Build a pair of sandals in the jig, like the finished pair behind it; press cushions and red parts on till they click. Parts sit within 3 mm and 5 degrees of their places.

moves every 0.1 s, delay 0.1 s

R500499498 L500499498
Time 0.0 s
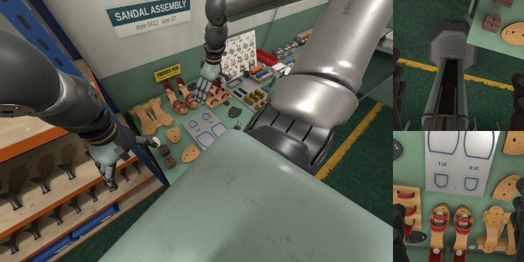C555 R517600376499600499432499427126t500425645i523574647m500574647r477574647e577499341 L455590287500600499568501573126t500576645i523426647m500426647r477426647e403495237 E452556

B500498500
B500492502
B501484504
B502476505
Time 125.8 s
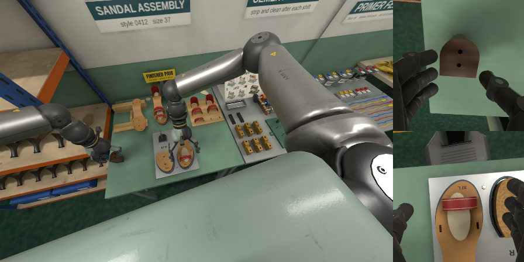C557 R487646313507590457402497478108t500436645i523562647m500562647r477562647e548546344 L397652313500600500598500521049t500535645i523467647m500467647r477468646e366542257 E481558

R501499494527500506500t500506500i500489500m500490500r500489500e491486499
R501501496520500505500t500506500i500490500m500490500r500491500
R501501498511500503500t500507500i500496500m500497500r500496500
Rt500508500i500497500m500496500r500497500
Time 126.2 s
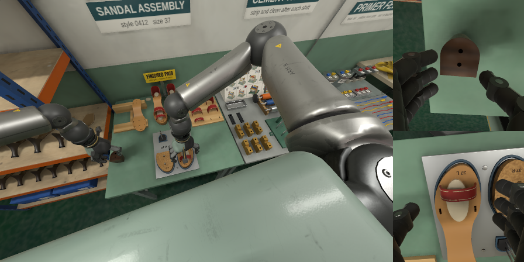C557 R487647312498600496403498478089t500443646i523549647m500550647r477549647e546541344 L397653313500600500598500521049t500535645i523467647m500467647r477468646e366542258 E481558

Rt500502500i500500499m500500499r500500499
Rt500501500i500497500m500497500r500497500
Rt500499499i500499500m500500499r500499500
Rt500503499m500499500
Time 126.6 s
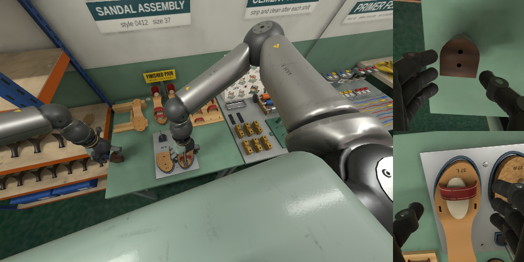C557 R487647311498600499403498477082t500447646i523547647m500547647r477547647e545541344 L397653313500600500598500521049t500535645i523467647m500467647r477468646e366542258 E481558

R497501498i500499500r500499500 L501501500t500503500i500496500m500497500r500496501
R490504497t500507500i500497500m500496500r500497500 L501505501t500507500i500493500m500493500r500493501
R484507496t500503500i500499500m500499500r500499500 L501506501500501500500t500509500i500491500m500491500r500491500
R481508495t500504500i500498500m500498500r500498500 L501504500
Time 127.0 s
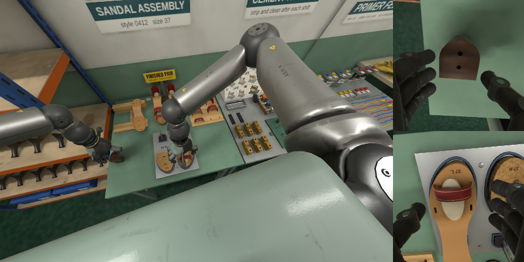C557 R484648311498600499403498477076t500451645i523545647m500545647r477545647e542542344 L397654314500600500598500521056t500538645i523463647m500463647r477463647e366543258 E481558

R481508494t500501500i500501500m500501500r500501500 L501501500
R483507494 L501500500
R488507496 L501500500
R496507498i500501500m500501500 L501501499
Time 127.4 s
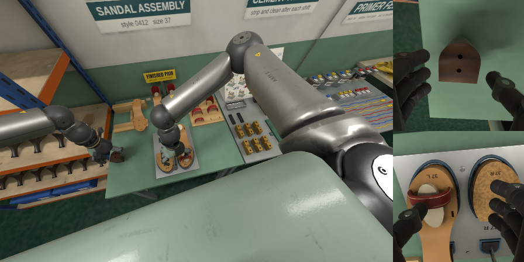C557 R476652309498600499403498477075t500453645i523545647m500545646r477545647e534545342 L397656314500600500598500520067t500543645i523458647m500458647r477458646e366544259 E481558

R500509500
R502511500 L502500500
R502516499 L501504500
R502520499 L501510501
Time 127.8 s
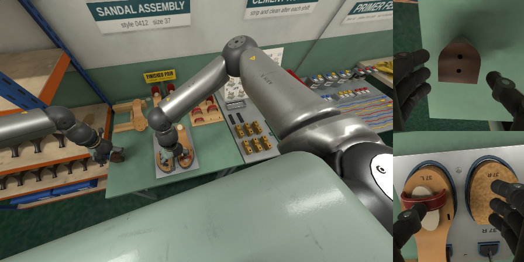C557 R475654309499600500403500478076t500452644i523546647m500546646r477545647e531547342 L397656314500600500598500520067t500543645i523458647m500458647r477458646e366544260 E481558

R502522500t500501501 L501514501
Rt500502502 L501512501
R505515500t500504503 L501507501
R506507500
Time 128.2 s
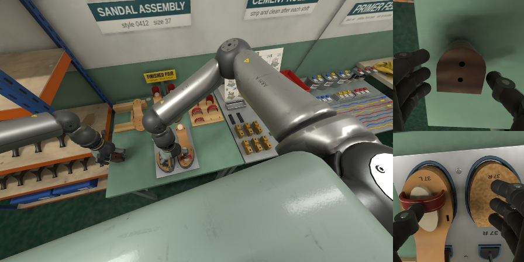C557 R474655310504600501403505478078t500449643i523546647m500546646r477545647e527548341 L397662315500600500598500521067t500543645i523458647m500458647r477458646e368547262 E481558

R505500500t500505503
R504495500t500504503
R505490504
R509487510e523488506
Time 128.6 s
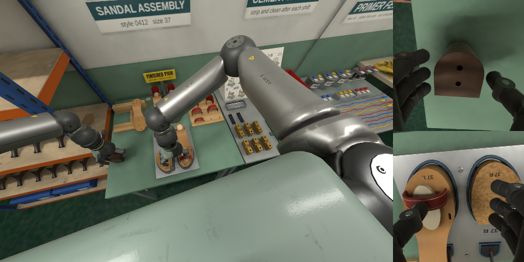C557 R475653309500600500403500477074t500454646i523546647m500546646r477545647e530547341 L397662314500600500598500520067t500543645i523458647m500458647r477458646e367547261 E481558

R514486520t500499499
R521488531
R526490540
R528494543
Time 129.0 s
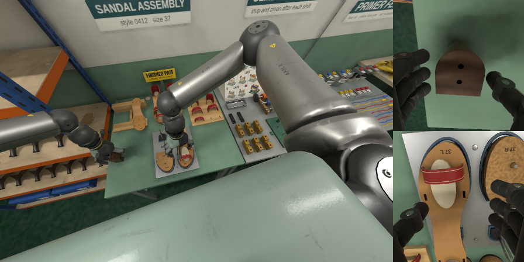C557 R482646320498600499403498477074t500454646i523546647m500546646r477545647e542540344 L397660314500600500598500520067t500543645i523458647m500458647r477458646e367546260 E481558

R528496543t500499499
R528497544e532493500
R527497543e529493499
R527498542e525497498
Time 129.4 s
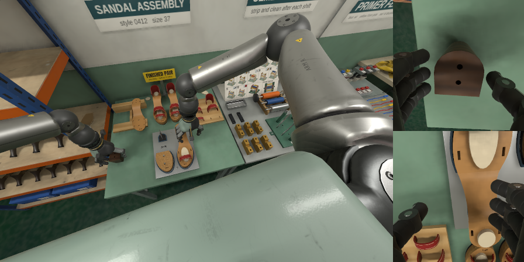C557 R493645339497600499403497477075t500453645i523546647m500546646r477545647e558538344 L397660314500600500598500520067t500543645i523458647m500458647r477458646e367547260 E481558

R528499543e520497497
R528500543
R528500544
R528501544
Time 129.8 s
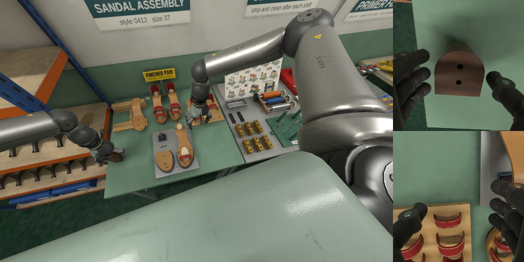C557 R505644358497600499403497477075t500452645i523546647m500546646r477545647e568535343 L397659314500600500598500520067t500543645i523458647m500458647r477458646e366546260 E481558

R527501542
R527503542
R527504542
R527505543
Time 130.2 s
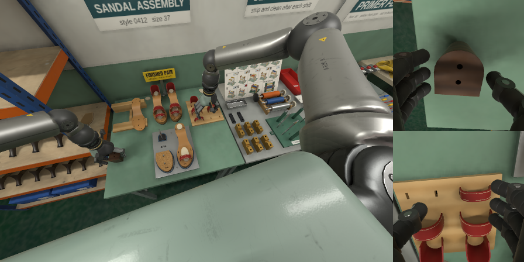C557 R516645377497600499403497477075t500452645i523546647m500546646r477545647e573536342 L397659314500600500598500520067t500543645i523458647m500458647r477458646e366546260 E481558

R527507541e492513503
R525509539e488515504
R521512533e485517504
R514514522e486520503
